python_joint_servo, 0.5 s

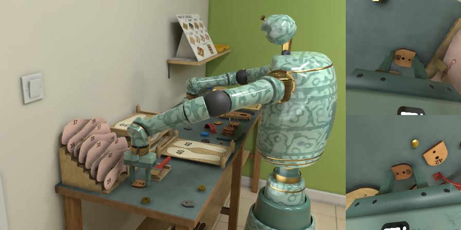R joints 76 35 -78 70 94 -93 -97, 603 -270 14, 16 -5 -99, 33 95 0, 46. L joints 97 63 -119 62 126 -76 111, 487 560 12, 0 0 -100, 100 8 0, 49. Torso joints 333. Base. Camera -67 1599 645, 36 -88 -30, -92 -39 2
right.servo_j([1.324, 0.613, -1.369, 1.230, 1.641, -1.621, -1.699])
right.gripper.move(0.046)
left.servo_j([1.686, 1.107, -2.070, 1.080, 2.195, -1.324, 1.933])
left.gripper.move(0.049)
torso.move(0.333)
base.move(0.000, 0.000, 0.000)

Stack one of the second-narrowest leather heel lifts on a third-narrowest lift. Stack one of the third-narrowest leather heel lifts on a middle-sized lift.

right.servo_j([1.393, 0.661, -1.368, 1.337, 1.740, -1.745, -1.557])
right.gripper.move(0.036)
left.servo_j([1.801, 1.166, -2.057, 1.185, 2.181, -1.449, 2.011])
left.gripper.move(0.039)
